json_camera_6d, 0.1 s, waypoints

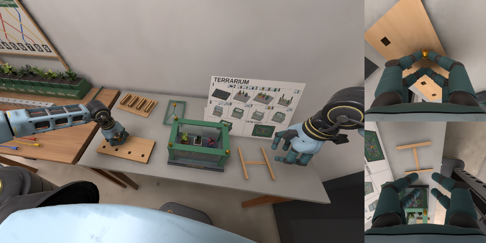R 334 105 441, 0 60 80, -14 79 -59, 24, tips 19 -20 131, 19 20 131, -19 20 131, -19 -19 131. L -314 94 669, 0 60 80, 69 -58 43, 7, tips 18 12 129, 19 -12 130, -19 -5 127, -19 5 127. Base. Head 15 53. Camera 636, 0 -60 -80
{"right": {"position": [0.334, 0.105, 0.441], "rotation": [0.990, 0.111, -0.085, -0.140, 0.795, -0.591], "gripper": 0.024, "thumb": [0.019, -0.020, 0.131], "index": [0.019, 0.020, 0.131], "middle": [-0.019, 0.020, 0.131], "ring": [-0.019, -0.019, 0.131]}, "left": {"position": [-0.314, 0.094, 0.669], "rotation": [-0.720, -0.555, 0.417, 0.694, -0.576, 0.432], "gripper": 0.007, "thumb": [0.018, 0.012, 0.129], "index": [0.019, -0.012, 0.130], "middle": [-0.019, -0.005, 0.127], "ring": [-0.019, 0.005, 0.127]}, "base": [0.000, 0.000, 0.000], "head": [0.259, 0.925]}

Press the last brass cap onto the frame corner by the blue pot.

{"right": {"position": [0.334, 0.105, 0.440], "rotation": [0.990, 0.109, -0.085, -0.138, 0.794, -0.592], "gripper": 0.024, "thumb": [0.019, -0.021, 0.131], "index": [0.019, 0.021, 0.131], "middle": [-0.019, 0.020, 0.131], "ring": [-0.019, -0.019, 0.131]}, "left": {"position": [-0.314, 0.094, 0.668], "rotation": [-0.720, -0.555, 0.417, 0.694, -0.576, 0.432], "gripper": 0.000, "thumb": [0.018, -0.008, 0.119], "index": [0.019, 0.019, 0.111], "middle": [-0.019, 0.018, 0.112], "ring": [-0.019, -0.018, 0.112]}, "base": [0.000, 0.000, 0.000], "head": [0.250, 0.924]}
